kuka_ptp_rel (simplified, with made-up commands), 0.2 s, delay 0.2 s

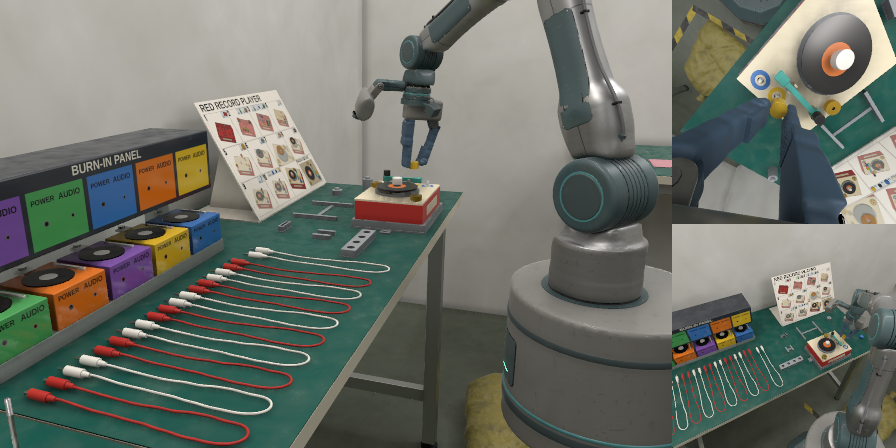R joints 43 16 105 6 57 19, 410 -331 118, 8 4 -100, 90 42 9, 19. Torso joints 18. Base. Camera 205 1052 382, 26 -92 -29, -96 -27 -1

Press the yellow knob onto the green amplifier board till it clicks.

PTP_REL {A1 0.03, A2 0.58, A3 0.72, A4 0.11, A5 -1.30, A6 -0.22}
GRIP(0.4)
